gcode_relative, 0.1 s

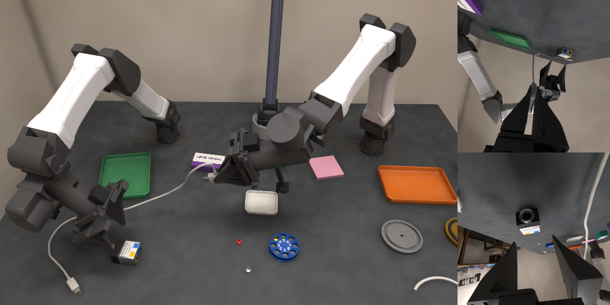R 470 -319 68, 2 65 -76, -100 5 2, 68. L 369 -106 156, -3 -94 -34, 100 1 -10, 9. Camera 918 -33 725, -74 -7 -67, -9 100 0

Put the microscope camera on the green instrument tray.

T1 G91 G1 X-0.4 Y-0.2 Z-12.0 A-0.8 B0.3 C-0.5 S67.4
T2 G91 G1 X0.0 Y0.0 Z0.0 A0.0 B0.0 C0.0 S0.0
